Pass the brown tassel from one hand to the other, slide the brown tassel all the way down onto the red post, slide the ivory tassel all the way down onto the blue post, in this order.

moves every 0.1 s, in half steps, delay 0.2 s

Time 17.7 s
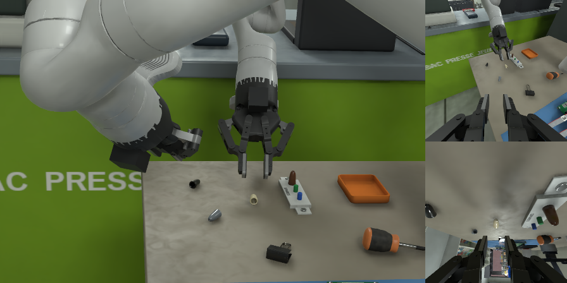C521 R523618525499568427600500499030e530501537 L488585462525559577595502468024e525504358

L500502503
R500502500
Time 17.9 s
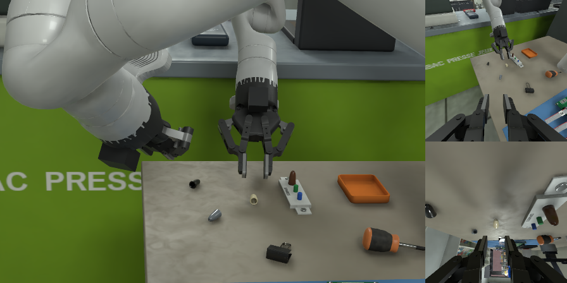C521 R523618525499568427600500499030e530501537 L487584461525559577594502467024e524504357

R500508497
R500516493
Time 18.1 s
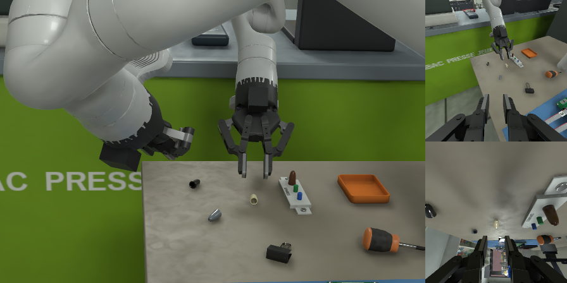C521 R523618525499568427600500499030e530501537 L487584461525559577595502467024e524504357

R501520488 L500500500
R500522487
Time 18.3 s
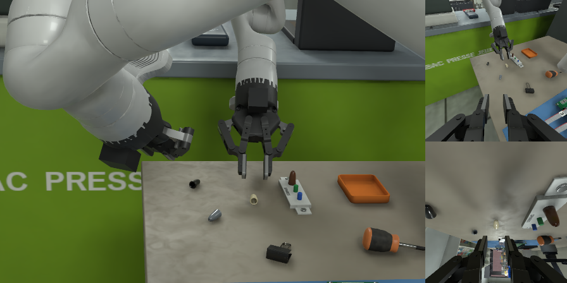C521 R523619525499568427600500499030e529501537 L487584461525559577594502467024e524504358

R500524490
R500522493
